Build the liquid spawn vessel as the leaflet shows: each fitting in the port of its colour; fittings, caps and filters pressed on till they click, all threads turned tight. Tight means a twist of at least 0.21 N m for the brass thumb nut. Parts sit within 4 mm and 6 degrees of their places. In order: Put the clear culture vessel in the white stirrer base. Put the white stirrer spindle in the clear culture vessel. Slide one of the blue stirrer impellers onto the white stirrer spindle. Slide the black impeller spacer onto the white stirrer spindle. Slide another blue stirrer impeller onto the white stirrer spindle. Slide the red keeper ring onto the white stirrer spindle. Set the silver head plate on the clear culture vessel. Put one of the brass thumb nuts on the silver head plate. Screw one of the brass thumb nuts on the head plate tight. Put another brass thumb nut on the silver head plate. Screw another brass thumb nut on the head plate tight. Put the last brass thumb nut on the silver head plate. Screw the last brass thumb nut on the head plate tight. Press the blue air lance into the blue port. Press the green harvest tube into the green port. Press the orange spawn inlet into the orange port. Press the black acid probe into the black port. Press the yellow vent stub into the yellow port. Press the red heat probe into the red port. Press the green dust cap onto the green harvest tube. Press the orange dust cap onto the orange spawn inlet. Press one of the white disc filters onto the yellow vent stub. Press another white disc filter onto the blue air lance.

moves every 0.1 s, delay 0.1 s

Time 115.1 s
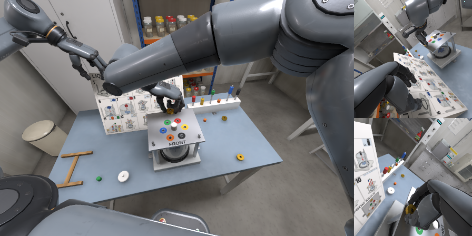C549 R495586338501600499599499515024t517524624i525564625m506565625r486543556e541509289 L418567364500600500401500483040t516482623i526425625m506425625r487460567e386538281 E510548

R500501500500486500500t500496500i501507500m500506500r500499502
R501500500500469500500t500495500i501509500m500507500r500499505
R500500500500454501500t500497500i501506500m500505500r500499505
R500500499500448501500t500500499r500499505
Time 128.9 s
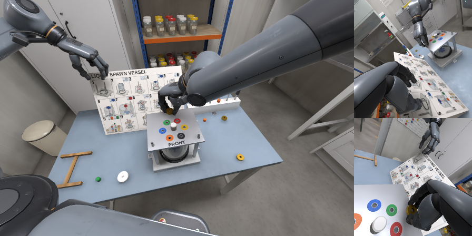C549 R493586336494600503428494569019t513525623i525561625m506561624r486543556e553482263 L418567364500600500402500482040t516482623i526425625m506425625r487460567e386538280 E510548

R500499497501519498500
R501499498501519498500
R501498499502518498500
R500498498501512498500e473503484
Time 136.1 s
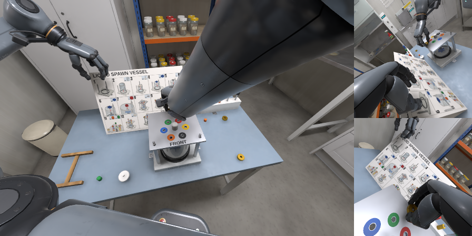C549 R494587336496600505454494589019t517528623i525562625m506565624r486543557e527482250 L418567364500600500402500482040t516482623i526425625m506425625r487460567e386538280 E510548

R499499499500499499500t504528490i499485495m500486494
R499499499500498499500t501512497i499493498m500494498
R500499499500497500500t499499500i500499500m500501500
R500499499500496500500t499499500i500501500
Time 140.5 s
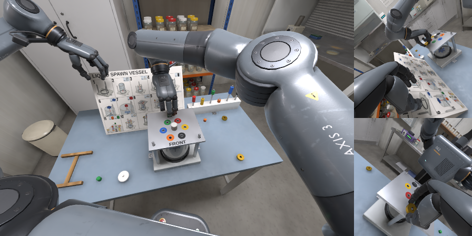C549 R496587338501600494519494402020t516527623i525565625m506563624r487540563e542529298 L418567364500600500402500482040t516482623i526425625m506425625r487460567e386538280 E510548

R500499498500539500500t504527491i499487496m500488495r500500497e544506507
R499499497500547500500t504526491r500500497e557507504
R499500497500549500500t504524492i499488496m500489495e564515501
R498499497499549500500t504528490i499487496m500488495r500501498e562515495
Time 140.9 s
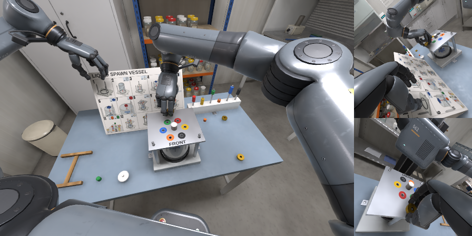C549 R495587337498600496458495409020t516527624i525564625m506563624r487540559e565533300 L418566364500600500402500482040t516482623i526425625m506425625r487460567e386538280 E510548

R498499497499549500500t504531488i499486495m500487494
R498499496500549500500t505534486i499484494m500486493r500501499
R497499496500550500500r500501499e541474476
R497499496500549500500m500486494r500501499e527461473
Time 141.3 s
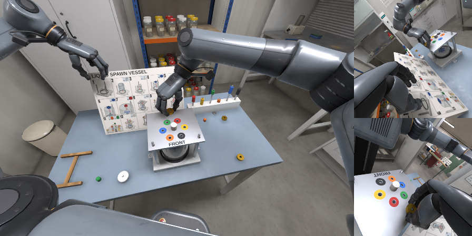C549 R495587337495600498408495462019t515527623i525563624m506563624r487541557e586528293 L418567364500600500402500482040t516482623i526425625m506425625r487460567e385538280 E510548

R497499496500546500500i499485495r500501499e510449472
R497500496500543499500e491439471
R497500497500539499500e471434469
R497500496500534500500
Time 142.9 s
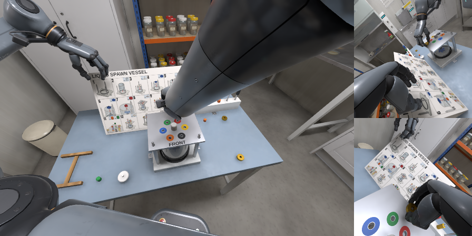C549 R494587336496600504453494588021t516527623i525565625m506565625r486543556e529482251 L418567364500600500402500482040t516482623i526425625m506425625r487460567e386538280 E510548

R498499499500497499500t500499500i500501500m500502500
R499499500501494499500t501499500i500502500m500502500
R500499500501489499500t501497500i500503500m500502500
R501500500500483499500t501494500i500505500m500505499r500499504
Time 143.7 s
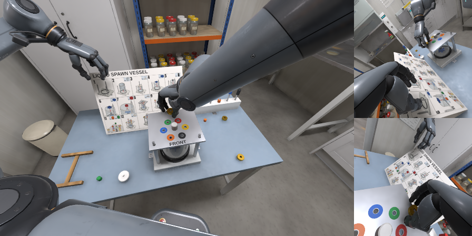C549 R493587336496600502418495557035t517521623i526572625m506573625r487540564e566488271 L418567364500600500402500482040t516482623i526425625m506425625r487460567e386538280 E510548

R502499502500473501500e576566538
R503499502500473501500
R500499500500472501500r500500501
R499499500500464501500e511553525
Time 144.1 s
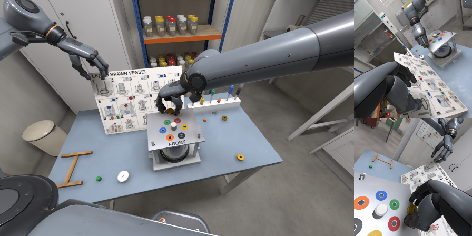C549 R494587336495600501403495524034t517521623i526572625m506572624r487540566e590514285 L418566364500600500402500482040t516482623i526425625m506425625r487460567e385538280 E510548

R500500500500453501500
R500500500499448501500e476544529
R500501500499446501500
R498500500500446500500e449523524
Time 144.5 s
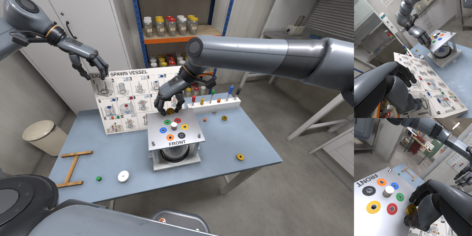C549 R495586337495600498410494457034t517521623i526572625m506572624r487540567e582534296 L418566364500600500402500482040t516482623i526425625m506425625r487460567e385538280 E510548

R498500500500446500500
R498500500500446500500e437508513
R499501500500446499500e437500505
R498500499501452499500e444494501
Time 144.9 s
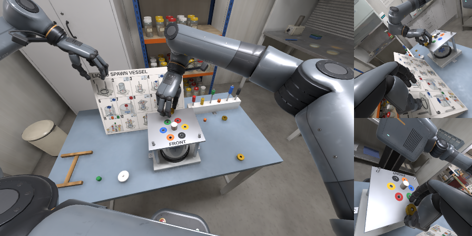C549 R496587337496600494469494405034t517521623i526572625m506572624r487540567e558538302 L418566364500600500402500482040t516482623i526425625m506425625r487460567e386537280 E510548

R498501499501459499500e448477493
R499500499501464498500e448464485
R500498501501477499500e462472486
hold
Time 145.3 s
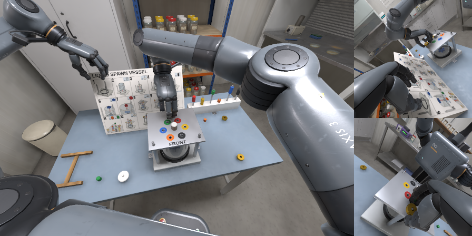C549 R496587337501600494527494404034t517521623i526572625m506572624r487540567e539528297 L418567364500600500402500482040t516482623i526425625m506425625r487460567e386537280 E510548

hold
hold
hold
R499499499
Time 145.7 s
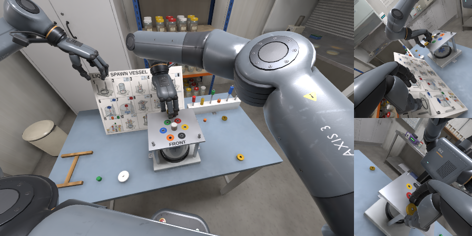C549 R495587338501600494530494405034t517521623i526572625m506572624r487540567e538528297 L418567364500600500402500482040t516482623i526425625m506425625r487460567e386538280 E510548

Rt500505500i499494500m500495500
hold
Ri499494500m500495500
Rt500499500i499494500m500495500
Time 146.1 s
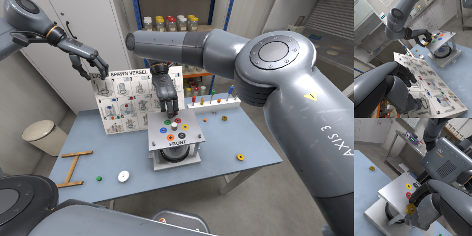C549 R495587338501600494530494405026t517524624i525567625m506568624r487540567e538527297 L418567364500600500402500482040t516482623i526425625m506425625r487460567e386538280 E510548

Ri499494500m500495500
Ri500499499m500495500
Rm500495500
R500500501t501512498i499492498m500496498r500500499
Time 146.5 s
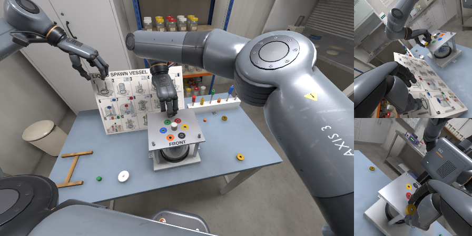C549 R495587338501600494530494405025t517522624i525564625m506563625r487540567e538527297 L418567364500600500402500482040t516482623i526425625m506425625r487460567e386538280 E510548

Rt502522494i499486496m500491495r500500497
R500500501500501500500t503528492i499483495m500488494
R500500500500503500500t503529490i498482494m500486494r500500497
R500499500500506500500t503525492i499483495m500488495r500500497
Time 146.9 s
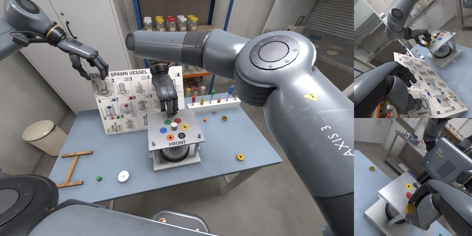C549 R496587338501600494529494404020t516526623i525563625m506562624r487540564e538528297 L418567364500600500402500482040t516482623i526425625m506425625r487460567e386538280 E510548

R500500500500513500500t503522493i499485495m500490495r500500497e512504504
R500500499500523500500r500500497e526508508
R500500499500533500500t504522493r500500497e537508509
R500500499500541500500m500491496e548506506
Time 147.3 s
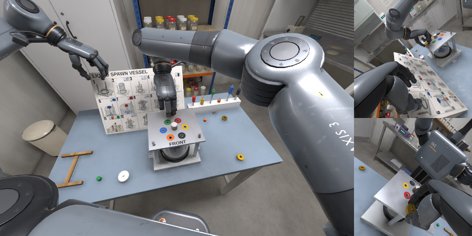C549 R496587337500600494502494400020t516525623i525563625m506562624r487540560e549530300 L418567364500600500402500482040t516482623i526425625m506425625r487460567e386538280 E510548

R499500498500547500500t504524493i499485495m500490496r500501498e559510503
R499499498500550500500t504528491i499483494m500489495
R499499498499550500500t504525492i499485495m500491496r500501499
R499500497499550500500t504528491i499483494m500490496r500501499
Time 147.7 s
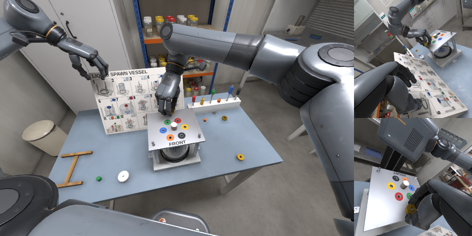C549 R495587337497600496436495423020t516525623i525562625m506561624r487541558e573530298 L418567364500600500402500482040t516482623i526425625m506425625r487460567e385538280 E510548

R499500497500550500500t505531489i499482493m500488495r500501499e542475478
R498500497500550500500t505533488i498481493m500488494r500501499
R498500497500548500500r500501499e516456471
R498500497500545499500t506533488
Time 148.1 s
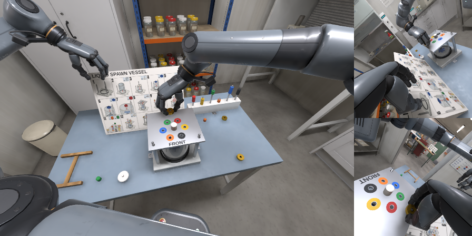C549 R494586337494600499401494487020t515525623i525561625m506561624r486542557e586516288 L418566364500600500402500482040t516482623i526425625m506425625r487460567e385538280 E510548

R498501496500544499500e473435466
R498501496500541499500e445429461
R498501496500539499500t509534487i499483493e418434454
R500501498500541498500
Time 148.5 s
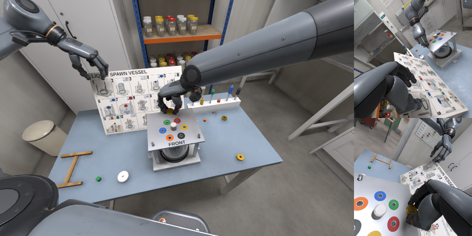C549 R493587336494600501413494548018t514526623i525558624m506563624r486543556e566488271 L418567364500600500402500482040t516482623i526425625m506425625r487460567e385538280 E510548

R501500500501546497500t508532488i499487494m500484493
R503499501502539498500
R503498500502520498500
hold
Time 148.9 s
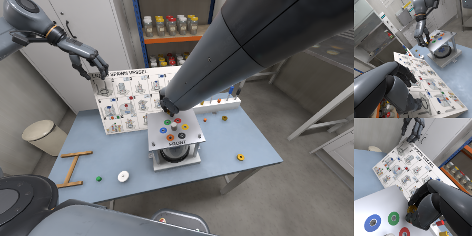C549 R494587336496600504453494588017t516528623i525559624m506564625r486543556e530482251 L418567364500600500402500482040t516482623i526425625m506425625r487460567e387538280 E510548

hold
hold
R502499500501499499500t502515496i499491497m500491497
R502499500500498499500t499500500i500499500m500499500
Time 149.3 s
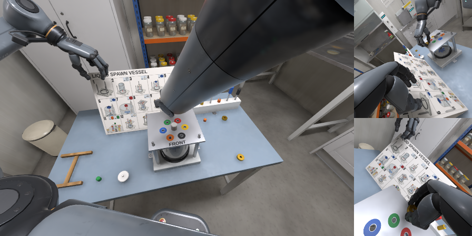C549 R493587336496600505454494588017t518528623i525560624m506564625r486543556e529482251 L418567364500600500402500482040t516482623i526425625m506425625r487460567e386538280 E510548

R502499500500497499500t499499500i500501500m500501500
R502499500500496499500t499498500m500501500
R502499500500493499500t499498499i500501499m500502499
R502500500500488499500t500497499i500501499m500502499
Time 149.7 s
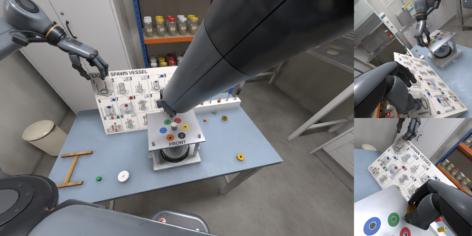C549 R494586336496600504447494585023t517525623i525563625m506567625r486543556e534481254 L418566364500600500402500482040t516482623i526425625m506425625r487460567e386538280 E510548

R501501499500479499500t500495500i501509499m500507499r500499504
R500501499500471500500t500497501i501511500m500506500r500499505
R500500499499468501500i501508500m500503500r500500506e596529548
R501500500499469501500i500502500r500499505e599551548
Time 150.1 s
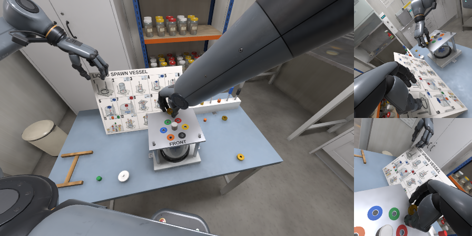C549 R493587335496600502419495558035t517521623i526573624m506573624r487542561e563486270 L418566364500600500402500482040t516482623i526425625m506425625r487460567e386538280 E510548

R503499503501471501500r500499505
R503498503501471501500
R501498501500469501500r500499502e534561528
R500499500499460501500e513559529
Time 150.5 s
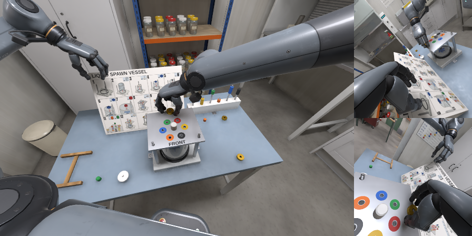C549 R494586336495600502403495523035t517521624i526573624m506573624r487541566e589513285 L418566364500600500402500482040t516482623i526425625m506425625r487460567e386538280 E510548

R500500500499451501500i500499501
R500500501499447501500e475546530
R499500501499446501500e459533527
R498500500499447501500e449521522
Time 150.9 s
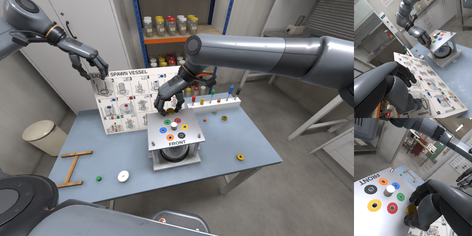C549 R495586337495600498412495453034t517521624i526572625m506573624r487540566e580533297 L418567364500600500402500482040t516482623i526425625m506425625r487460567e385538280 E510548

R498500499500446500500
R499500500500446499500e439510510
R499501500500448499500e439501504
R498500500500453499500e446493498
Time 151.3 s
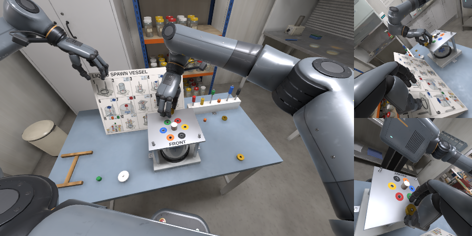C549 R496587337497600494473494404034t517521624i526572625m506573624r487540566e557538302 L418567364500600500402500482040t516482623i526425625m506425625r487460567e386538280 E510548

R498500499501459499500e448475491
R499500499501466499500e450464484
R500498501501481499500e467477487
R500498501
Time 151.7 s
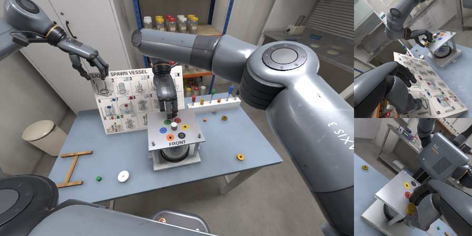C549 R496587337501600494528494404034t517521624i526572625m506573624r487540566e538528297 L418567364500600500402500482040t516482623i526425625m506425625r487460567e386538280 E510548

hold
hold
R500500500501499500500
Ri500498500
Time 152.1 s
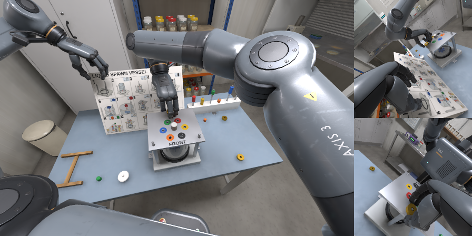C549 R496587338501600494530494405034t517521624i526572625m506573624r487540566e538527297 L418567364500600500402500482040t516482623i526425625m506425625r487460567e386538280 E510548

R499500499500500500500t500505500i499494500m500496500
Ri499494500
R501500500t500505500i499493499m500496500
Rt500501500i499493499m500496500
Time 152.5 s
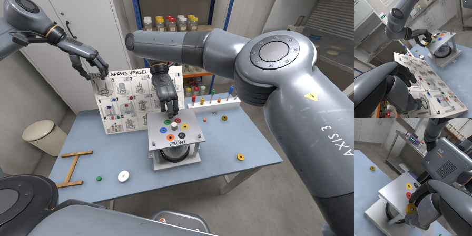C549 R495587338501600494530494405026t517525624i525567625m506569624r487540566e538527297 L418567364500600500402500482040t516482623i526425625m506425625r487460567e386538280 E510548

Rt500499500i500498500m500496501
Rm500496501
R500500500500501500500m500495500
Rt500503499i500497499m500498499
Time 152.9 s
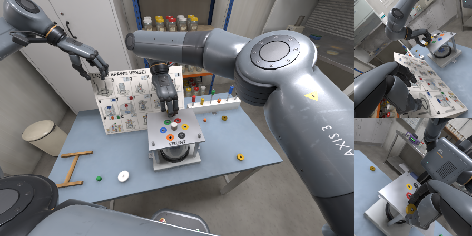C549 R496587338501600494530494405025t517524624i525565625m506565625r487540566e538527297 L418567364500600500402500482040t516482623i526425625m506425625r487460567e386538280 E510548

Rt501516496i499491497m500493496r500500499
R500500500500501500500t503528491i499485495m500488494r500500497
R499500500500503500500t503525492
R499499499500506500500t503523493i499487496r500500497e507504503
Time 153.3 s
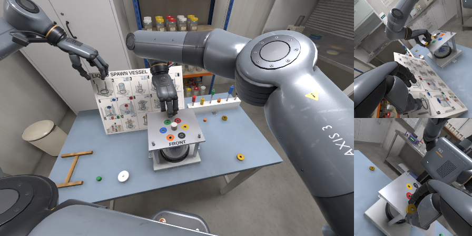C549 R496587338501600494528494404020t516527623i525563625m506564624r487540564e538527297 L418567364500600500402500482040t516482623i526425625m506425625r487460567e386538280 E510548

R500499499500515500500r500500497
R500499499500525500500t503525492i499485495m500488495r500500497e525505507
R499499498500535499500t503524493i499487496m500489496r500500497e538506507
R499500498500543500500t503523493m500490496r500500497e550505505
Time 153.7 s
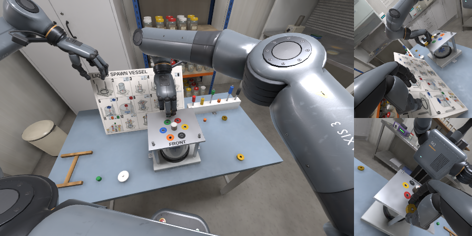C549 R496587337500600495500495400020t516527623i525563625m506563624r487540561e549530300 L418567364500600500402500482040t516482623i526425625m506425625r487460567e386538280 E510548

R499500498500548500500e561511502
R498499497499550500500r500501498e565519498
R498499497499550500500t503525492m500490496
R498499497500550500500t503529490i499486495m500488495r500501499
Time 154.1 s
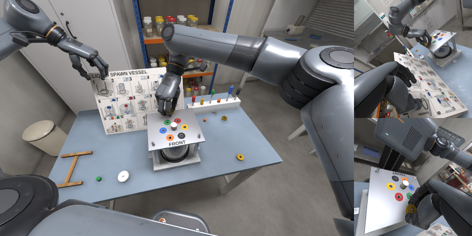C549 R495587337497600496434495425020t516526623i525562625m506563624r487541558e575534298 L418567364500600500402500482040t516482623i526425625m506425625r487460567e385538280 E510548

R498500497500550500500t504532488i499484494m500487494r500501499e544478478
R497500497500550500500t505533487m500486494r500501499
R497500497500547500500r500501499e516453472
R498500498500544500500
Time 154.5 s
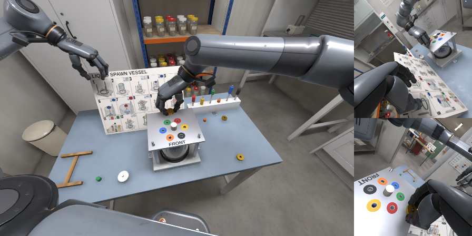C549 R494587337494600500400494499019t514526623i525562624m506563624r487542556e589520288 L418566364500600500402500482040t516482623i526425625m506425625r487460567e385538280 E510548

R497501498500541499500e477434469
R497501497500537499500
R498501497500534499500
R498501497500533499500t509533487
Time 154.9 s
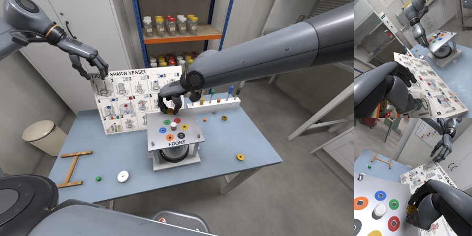C549 R493587336494600502412494547019t512526623i525561624m506563624r486542556e572492274 L418566364500600500402500482040t516482623i526425625m506425625r487460567e385538280 E510548

R499500498501537498500
R500499499501541497500t508532488m500485493
R501498500502530498500
R501499500502513499500
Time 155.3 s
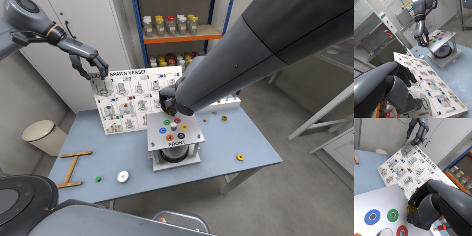C549 R494587336496600504451495587019t511528623i525562624m506565625r486542556e531482252 L418567364500600500402500482040t516482623i526425625m506425625r487460567e387538280 E510548

R501499500501503499500
hold
Rt508528490i499485495m500485494
R500498499500499498500t503513497i499493498m500493498
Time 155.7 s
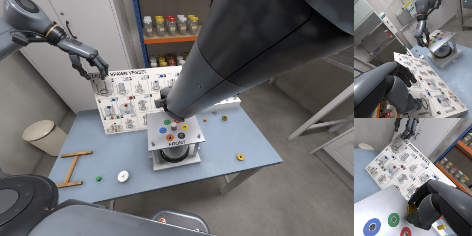C549 R493587336496600504454494589019t512528623i525562624m506565625r486542556e527482250 L418567364500600500402500482040t516482623i526425625m506425625r487460567e385538280 E510548

R501498499500498499500t499500500i500500499m500500501
R501499500501497499500t500499500i500501500m500501500
R501499499501497499500t500499500i500501500m500501500
R501499500500494499500t500498500i500501500m500501499
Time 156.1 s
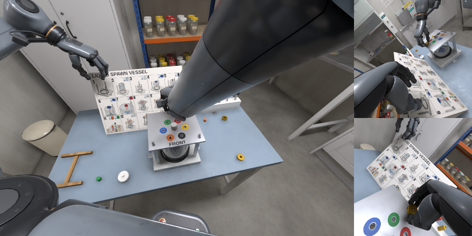C549 R493587336496600505451494587024t511526623i525565625m506568626r486542556e529482251 L418566364500600500402500482040t516482623i526425625m506425625r487460567e386538280 E510548

R501499500500489499500t500496500i500503500m500502499
R501500500500482499500t503495500i501507500m500505499r500499505
R501501499500476500500t504497500m500505499r500497506
R501501500499473500500t504499501m500502500r500498507
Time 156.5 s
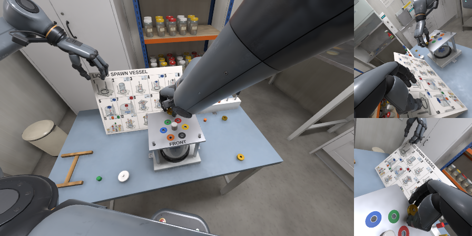C549 R493587336496600504434495575032t513522623i526569625m506572625r487542559e548482261 L418567364500600500402500482040t516482623i526425625m506425625r487460567e386538280 E510548

R500501500499472500500r500499506e597539548
R501499502500472501500t502500500
R502499502500473501500t501500500
R503499502500473501500
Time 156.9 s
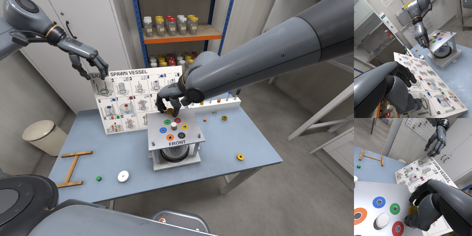C549 R493587336495600502409495542034t516521624i526572625m506572625r487540566e584503280 L418566364500600500402500482040t516482623i526425625m506425625r487460567e386538280 E510548

R501499500500471501500e525553523
R500500500500462501500r500500501
R499500500499452501500e490551529
R500500501499447501500
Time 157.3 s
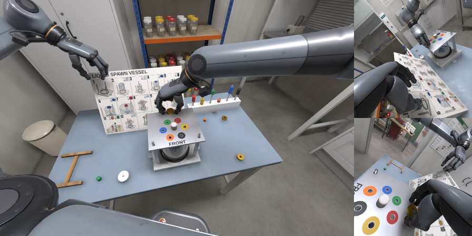C549 R495587337495600500400495492034t516521624i526572625m506572625r487540567e589527292 L418566364500600500402500482040t516482623i526425625m506425625r487460567e386538280 E510548

R499500500499446501500e458531527
R499501500500446501500
R498500500500446500500e442513516
R499500500500447499500
